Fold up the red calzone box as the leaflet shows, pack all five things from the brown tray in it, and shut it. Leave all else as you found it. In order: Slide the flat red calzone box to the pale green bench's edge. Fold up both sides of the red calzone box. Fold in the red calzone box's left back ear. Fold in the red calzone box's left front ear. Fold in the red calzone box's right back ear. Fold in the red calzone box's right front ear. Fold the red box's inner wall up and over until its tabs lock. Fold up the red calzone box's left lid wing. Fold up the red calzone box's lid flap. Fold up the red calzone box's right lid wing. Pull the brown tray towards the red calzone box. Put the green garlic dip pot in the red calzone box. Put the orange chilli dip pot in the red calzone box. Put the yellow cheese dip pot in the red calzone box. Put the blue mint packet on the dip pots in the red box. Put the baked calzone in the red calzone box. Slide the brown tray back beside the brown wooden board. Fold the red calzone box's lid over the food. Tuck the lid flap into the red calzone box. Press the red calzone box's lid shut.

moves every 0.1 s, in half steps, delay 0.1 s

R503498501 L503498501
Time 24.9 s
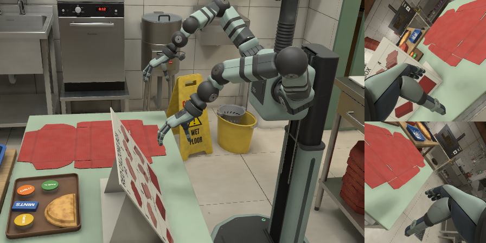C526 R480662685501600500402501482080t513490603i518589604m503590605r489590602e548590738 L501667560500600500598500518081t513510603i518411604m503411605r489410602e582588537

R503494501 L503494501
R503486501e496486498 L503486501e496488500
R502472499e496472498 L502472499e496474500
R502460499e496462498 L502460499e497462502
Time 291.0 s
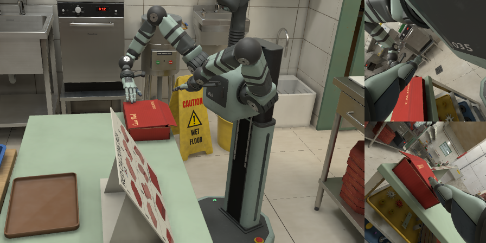C526 R452693693506596471522470407017t547587563i517611590m505622593r486619584e476602735 L513678667493599512548514414025t547413563i522379581m504371586r485378582e558596589

R499488505507502500500i499488507m499505495 L501500502498500501500
R499486503i501492505m498507493r500501499 L503500501
R498486501i501495502m498507493
R497488499i503500500m499504496
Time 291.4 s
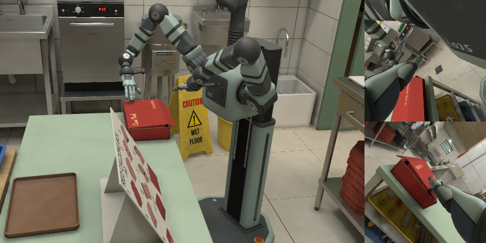C526 R451690694506596473521473406013t547587563i516602596m505623591r485621582e478599734 L513678668493599512548514414025t547413563i522379581m504371586r485378582e558596589

Ri502501499
R502498499i502504497m500502499
Ri503506496m500502499
Ri504507496m500501499
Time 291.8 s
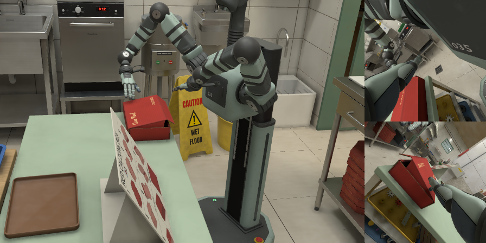C526 R450689694506596474520474406016t547587563i518604595m504628586r485622582e479598734 L512678668493599512548514413025t547413563i522379581m504371586r485378582e558596589

Ri504506496
Ri504505496
Ri503505495 L503500501
Ri503505495
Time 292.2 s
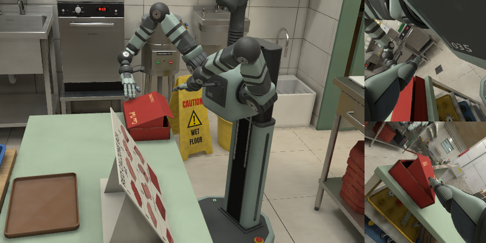C526 R450689694506596474520474406020t546587563i521612590m504629586r485622582e479598734 L513678668493599512548514413025t547413563i522379581m504371586r485378582e558596589

Ri502505495
Ri502506494 L503498501
Ri501506494
hold
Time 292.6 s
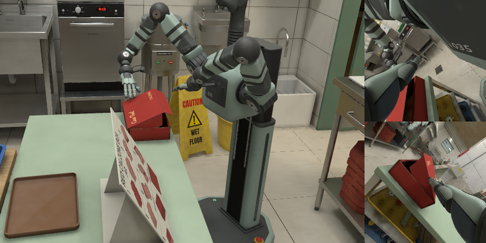C526 R450689694506597474520474406024t546587563i524619583m504629586r485622582e479598734 L513678668493599512548514414025t547413563i522379581m504371586r485378582e558596589

Ri500502497
Ri499500500
Ri499499501 L502500499
Ri499498502 L489492497496496498500
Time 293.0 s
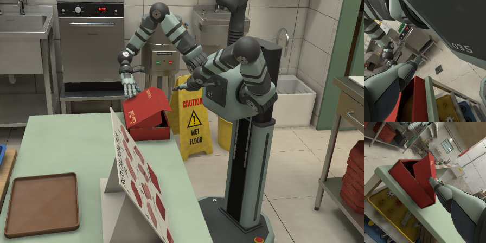C526 R450689694506597474520474406026t546587563i524623579m504629586r485622582e479598734 L513677668493599512548514414025t547413563i522379581m504371586r485378582e558595590

Ri499498502 L474482495491492493500
Ri500499500 L465484495490492494500
Ri500498502 L462494494
Ri500501498 L468500493497498499500
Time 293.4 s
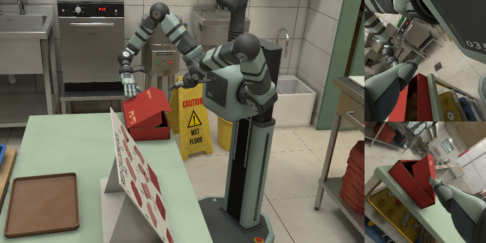C526 R451688694506596474521474406025t546587563i522620582m504629586r485622582e479598734 L508675667496600507552508415025t547413563i522379581m504371586r485378582e558593593

L480502493
Ri501502496 L491502496
Ri501501496
Ri501501496
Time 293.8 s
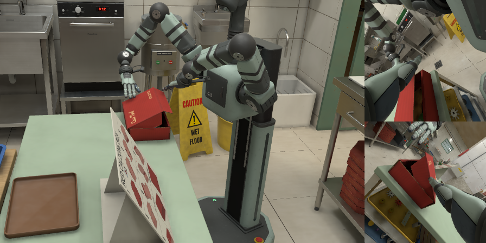C526 R450689694506596474520474406024t546587563i522620582m504629586r485622582e479598734 L502675666496600506553507415025t547413563i522379581m504371586r485378582e555594594

hold
Ri500500499 L504500500
L504508500
L504516500
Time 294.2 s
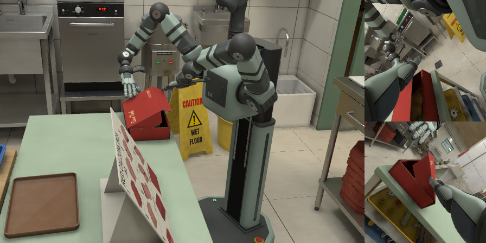C526 R450689694506597474520474406025t546587563i523621579m504629586r485622582e479598734 L502676666496600506553507415025t547413563i522379581m504371586r485378582e555594594

L502520499
Ri500500501 L499520498r500501501
Ri500499503 L496520498
L492518498r500501500
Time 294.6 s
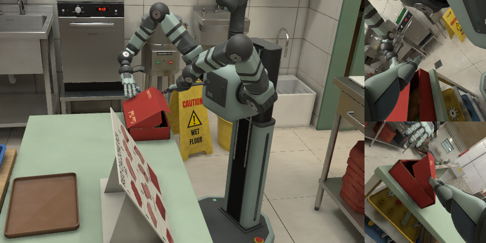C526 R450689694506597475520474406025t546587563i522621579m504629586r485622582e479598734 L502680666496600506553507415025t547413563i522379581m504371586r485378582e552596594

R504500500i500499502 L488516495r500500499
R505500501 L486516496r499500500
R505500501 L485514495r499501501
R504500500i501500500 L484510496r498500500
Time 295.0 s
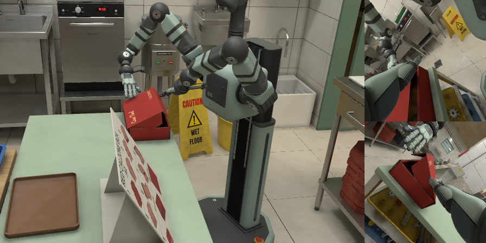C526 R451689694506597474520474406025t546587563i522621581m504629586r485622582e479598734 L499683665496600506553507415025t547413563i522379581m504371586r486378581e549598594

R504502500 L484508496r498501501
R507502500 L486506496r497501501
hold
L499500498r496501501
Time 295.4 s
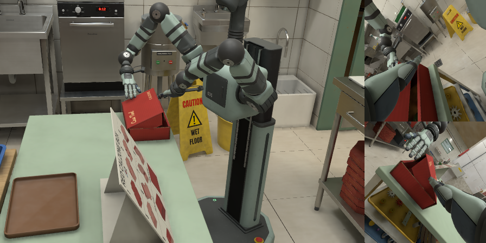C526 R451689695506596474520474406025t546587563i521621580m504629586r485622582e479598734 L495686665496600505552507415025t547413563i522379581m504371586r487379582e546599594

Ri502499502
Lr495501501
Ri503498502 L499498498
R502500499i503497503 L494500497
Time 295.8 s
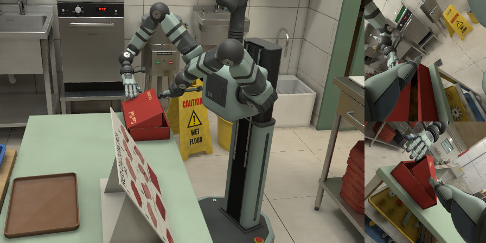C526 R452689695506596474520474406025t546587563i522622580m504629586r485622582e479598734 L495686665496600505552507415025t547413563i522379581m504371586r487379582e546599594

R504502500 L486500496502496499500r495500500
Ri503498502 L482500497502494499500
R504502500 L480498498500492500500
R504504500i503497503 L483496498r494499499
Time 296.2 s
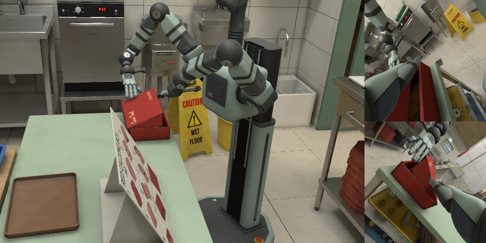C526 R452689694506596474520474406025t546587563i522622580m504629586r485622582e479598734 L493686664497600506553507416025t547413563i522379581m504371586r486380583e545600595

L485494497500494500500r494498498
R505502501i503496504 L486492496500494500500r494499498
Ri504496504 L486492496r494499498
Le497506495
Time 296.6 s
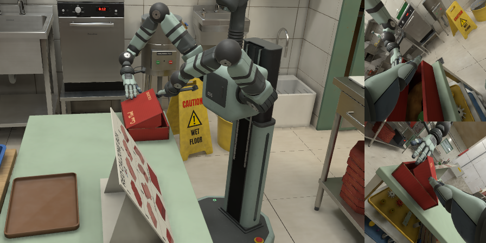C526 R452690695506596474520473406026t546587563i520622579m504629585r485622582e479598734 L490685664496600505556506417025t547413563i522379581m504371586r486380584e544600596

R506504499i506496505
Lr494498497
Ri507495506 Lr493498496
Lr493497496
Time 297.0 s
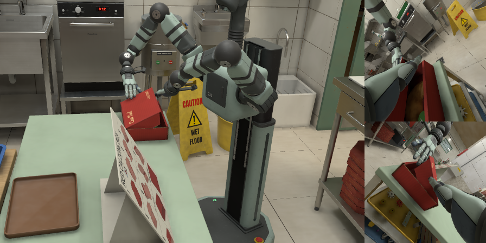C526 R452690694506596473519473406026t546587563i518623577m503629585r485622582e479599734 L489685664496600505556506417025t547413563i522379581m504371586r486380584e544601595

Ri508494507 L503498498499500498500r494496495
Rm501499501 L511498498495504496500
Ri509494508 L516500500r495497495
R505502501i509493508 L520502502
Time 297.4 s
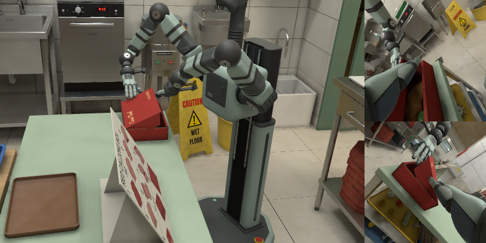C526 R452690694506596473519473406026t546587563i521623578m504629585r485622582e479599734 L491685664498600503554503416025t547413563i522379581m504371586r483378582e544600596

R503504501i508491510 L518504503r497497495
Rm500501500 L515504503r498497496
Ri505491509
Ri503490510 Lr499498497
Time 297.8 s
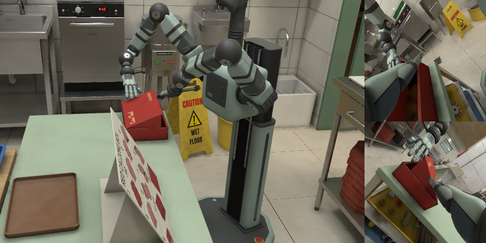C526 R452690694506596473520473406025t546587563i525621581m504629586r485622582e479599734 L494686664498600503554503416025t547413563i522379581m504371586r482378581e544600596

Ri503490509m499500500 L502498499r499498497
Ri502491508m500499500
Lr499498498
Ri502494505
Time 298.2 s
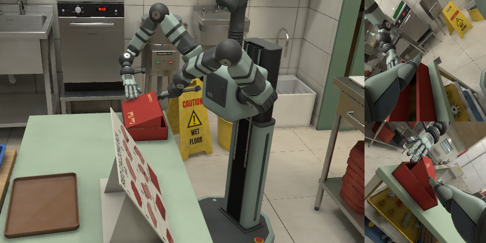C526 R452690694506596473520473406024t546587563i525619583m504629586r485622582e479599734 L494687664498600503554503416025t547413563i522379581m504371586r485379582e544600596

Ri502495504m500499500 L503498501497500499500
R503506501i501495504m500499500 L507498500495502496500r497497497
R503508501m500503496 L512500500496502498500
R501508502i500496504 L513500502
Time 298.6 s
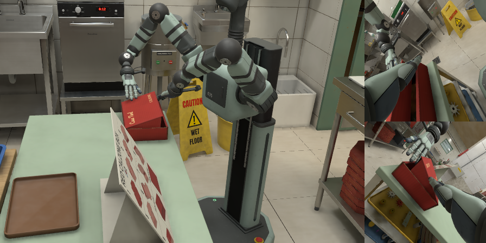C526 R452690694506596474520473406022t546587563i525619583m504625590r485622582e479599734 L495687664500600501553501415025t547413563i522379581m504371586r486378582e544599597

R501508502m500504494 L514500501
L514500501r497500499
R501506502i499496505m500503495 L515498503
Rm500500499 L520494502r497499498
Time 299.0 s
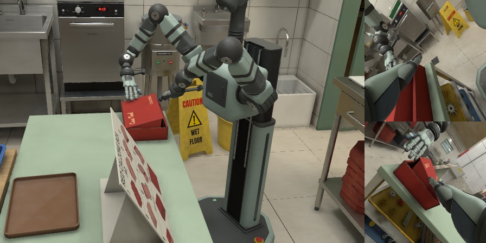C526 R452691694506596474520473406023t546587563i525619582m504627588r485622582e478600734 L497687665500600500553500415025t547413563i522379581m504371586r485377581e545598597

Ri498496504 L517496502r499499499
R502500499i498497504m500499500 L510498501r502501501
Ri498497503m500502497
Ri498498503
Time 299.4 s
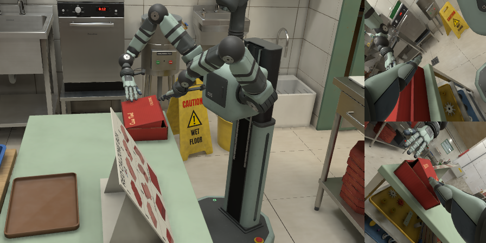C526 R452692694506596474521473406022t546587563i524619583m503626589r485622582e478600734 L500686665500600500553500415025t547413563i522379581m504371586r483377580e547597597

Ri498498502m500503496
Rm500504495 L501484490497508499500
Ri498499500m500503496 L499462475494518497500
Ri498499500 L486456464493522495500
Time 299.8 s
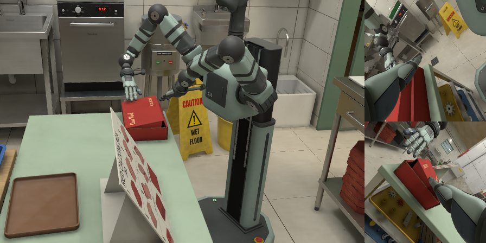C526 R452692694506596474521473406022t546587563i523618584m503627589r485622582e478600734 L500685664500600499551499414025t547413563i522379581m504371586r485378581e547597596

Ri498499499m500503497 L468466461490520494500
Ri499500499 L454476462490516494500
Ri499500498m500503496 L448484463488514495500
Ri500500497 L451502468491510496500
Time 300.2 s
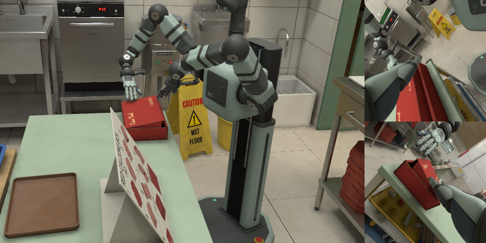C526 R452692694506596474521473406023t546587563i522618585m503629586r485622582e478600734 L494678656503600492538492408025t547413563i522379581m504371586r485378581e549596596

Rm500499500 L461526477494506497500
Ri500500497m500499501 L476538486
Ri500500499 L490534494
Ri501501501 L501526497498500501500
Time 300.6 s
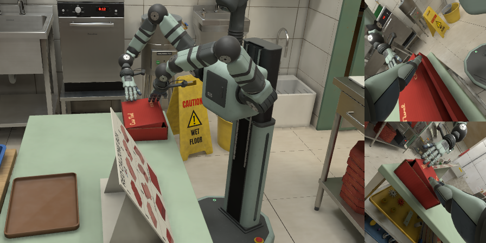C526 R451692695506596474521474406023t546587563i522618582m503629585r485622582e478600733 L485682651505599487532486406026t547413563i522379581m504371585r485378581e543599599

L504522500m499501501
L503516501m499501502
Ri500501499 L502512499
Lm499502502
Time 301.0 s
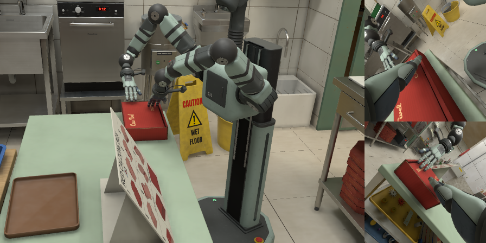C526 R452692695506597475520474406024t546587563i522619583m503629585r485622582e478600733 L484687651504599487532486406026t547413563i522379581m504370584r485378581e541600599

Lm499502503
Lm499503503
Lm499502502
Lm499503503
R502494503 L502494499
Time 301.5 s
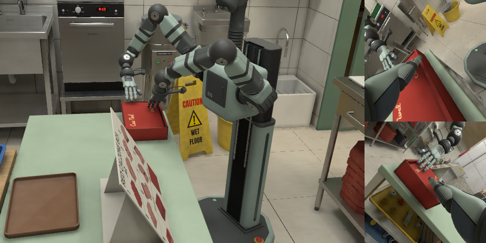C526 R452692695506597475520474406025t546587563i522620581m503629585r485622582e478600733 L484687651504599487532486406026t547413563i522379581m504370584r485378581e540601599

R502486508 L503482498
R498476517 L511460487500496500500
R497470527 L524438470504492502500m500499500
R497466539 L539434447506486503500e575480449
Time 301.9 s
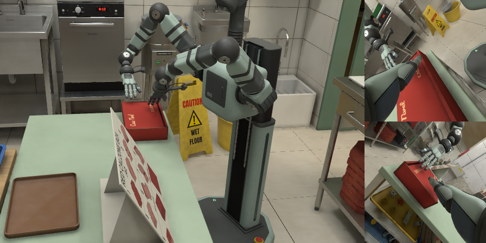C526 R451689697506597474521474406025t546587563i522620581m503629585r485622582e479599734 L485682649505599487534487407025t547413563i522379581m503373587r485378581e543599599

R497466543 L548446428507480505500e590490436
R494470545e507500519 L555456419510478506500m500500499e599500435
R492474546e503504517 L555460417510476506500e604506439
R492476546 L547464426509480504500e594510452
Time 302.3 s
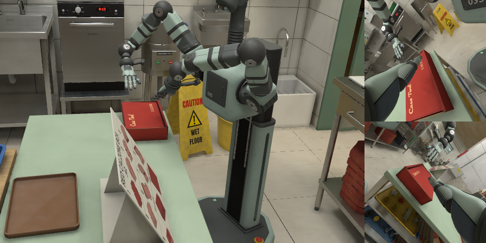C526 R449682708505597474521474406025t546587563i522620581m503629585r485622582e483597740 L497669632501600496550496413025t547413563i522379581m503372586r485378581e568597583

R495478542 L538472443505484501500e573514466
R496482537 L530478459504488502500e555512479
R497486530 L521484469503492501500e540510486
R498490517 L516488479503494501500
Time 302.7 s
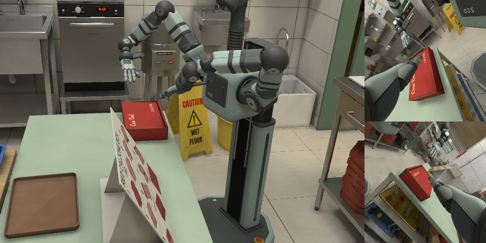C526 R448678715506596474521474406025t546587563i522620581m503629585r485622582e485598745 L503665623500600499557500418025t547413563i522379581m503371585r485378581e579599578

R500494507
hold
hold
hold
